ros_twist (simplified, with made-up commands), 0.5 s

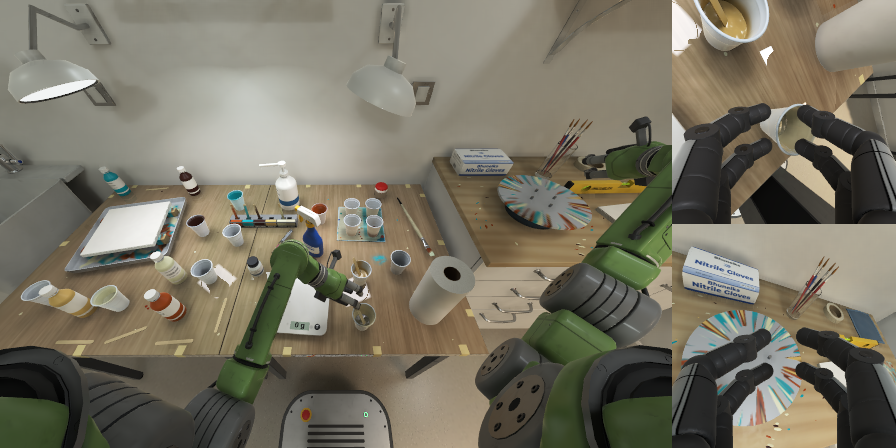R 626 -702 422, 79 -36 -50, -10 -88 47, 22, tips 18 -19 146, 18 19 146, -18 19 146, -18 -19 146. L 389 -49 118, -2 -60 -80, -46 -71 54, 23, tips 18 19 146, 18 -20 147, -18 -19 147, -18 19 147. Base. Head 0 48. Camera 112 -3 751, 67 0 -74, 0 -100 0

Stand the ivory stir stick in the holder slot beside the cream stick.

right_twist: {linear: {x: -0.001, y: 0.000, z: 0.000}, angular: {x: 0.00, y: 0.00, z: 0.00}}
right_gripper: {position: 0.021}
right_thumb: {thumb_x: 0.000, thumb_y: 0.000, thumb_z: 0.000}
right_index: {index_x: 0.000, index_y: 0.000, index_z: 0.000}
right_middle: {middle_x: 0.000, middle_y: 0.000, middle_z: 0.000}
right_ring: {ring_x: 0.000, ring_y: 0.000, ring_z: 0.000}
left_twist: {linear: {x: 0.013, y: -0.024, z: -0.030}, angular: {x: 0.00, y: -0.01, z: -0.01}}
left_gripper: {position: 0.023}
left_thumb: {thumb_x: 0.000, thumb_y: 0.000, thumb_z: 0.000}
left_index: {index_x: 0.000, index_y: 0.000, index_z: 0.000}
left_middle: {middle_x: 0.000, middle_y: 0.000, middle_z: 0.000}
left_ring: {ring_x: 0.000, ring_y: 0.000, ring_z: 0.000}
cmd_vel: {linear: {x: 0.000, y: 0.000}, angular: {z: 0.000}}
head: {pan: 0.00, tilt: 0.00}
